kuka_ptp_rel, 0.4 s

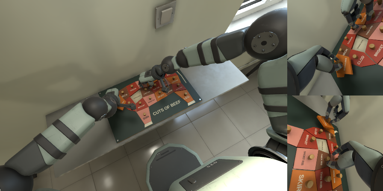R joints 131 -1 16 99 -15 -6 -39, 529 -9 59, -1 3 -100, 60 80 2, 14, tips 12 21 105, 13 58 106, 6 37 61, -9 34 55. L joints 117 40 63 116 55 18 -32, 514 145 76, -1 1 -100, -97 24 1, 3, tips 13 -27 105, 13 -50 105, 6 -37 60, -8 -34 53. Torso joints 727. Base. Camera 231 108 649, 40 -13 -91, -44 -90 -6

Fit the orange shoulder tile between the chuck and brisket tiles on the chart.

R: PTP_REL {A1 7.17, A2 4.14, A3 -2.50, A4 3.86, A5 -1.16, A6 -4.78, A7 -1.61}
R: GRIP(24.7)
R: SET_thumb({thumb_x -0.1, thumb_y -8.4, thumb_z 0.0})
R: SET_index({index_x -0.2, index_y 8.0, index_z 0.0})
L: PTP_REL {A1 -3.44, A2 -7.33, A3 2.66, A4 -7.39, A5 -7.66, A6 -6.87, A7 -14.86}
L: GRIP(0.0)
SET_torso({t1 -0.9})
